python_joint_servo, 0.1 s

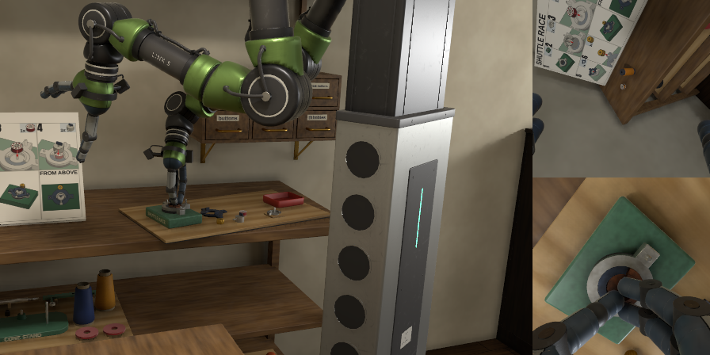R joints -11 20 52 34 -86 65, 526 -81 69, 3 -6 -100, 48 -87 7, 0, tips 0 -6 145, 12 6 147, -12 4 146. L joints 18 -17 130 3 -104 -17, 451 300 310, 77 0 -64, -64 0 -77, 126, tips 0 75 145, 12 -74 147, -12 -74 147. Torso joints 815. Base. Camera -605 1052 512, 58 -78 -23, -80 -60 5
right.servo_j([-0.191, 0.352, 0.908, 0.597, -1.493, 1.140])
right.gripper.move(0.000)
right.move_thumb(0.000, -0.006, 0.145)
right.move_index(0.012, 0.006, 0.147)
right.move_middle(-0.012, 0.004, 0.146)
left.servo_j([0.316, -0.296, 2.275, 0.057, -1.811, -0.298])
left.gripper.move(0.126)
left.move_thumb(0.000, 0.075, 0.145)
left.move_index(0.012, -0.074, 0.147)
left.move_middle(-0.012, -0.074, 0.147)
torso.move(0.815)
base.move(0.000, 0.000, 0.000)

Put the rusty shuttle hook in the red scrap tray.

right.servo_j([-0.192, 0.346, 0.930, 0.597, -1.506, 1.150])
right.move_thumb(0.000, -0.003, 0.144)
right.move_index(0.012, 0.002, 0.145)
right.move_middle(-0.012, 0.002, 0.146)
